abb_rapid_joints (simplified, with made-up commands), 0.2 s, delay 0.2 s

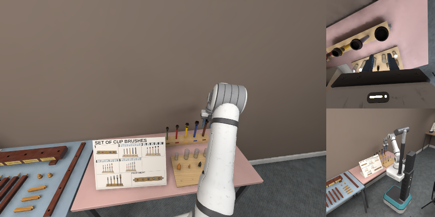R joints 31 41 82 0 57 -9, 592 -317 221, -1 0 -100, -37 -93 0, 38. Torso joints 549. Base. Camera 10 131 819, 81 -18 -56, -22 -98 0
MoveAbsJ [30.7,41.1,82.3,-0.1,57.2,-9.1], v10, fine, tool0;
g_MoveTo 38.3;
Set_torso [548.9];
Set_base [0.0,0.0,0.0];

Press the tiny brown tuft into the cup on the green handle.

MoveAbsJ [29.3,33.4,106.9,-0.1,40.4,-7.7], v500, fine, tool0;
g_MoveTo 28.6;
Set_base [-0.2,0.0,0.0];
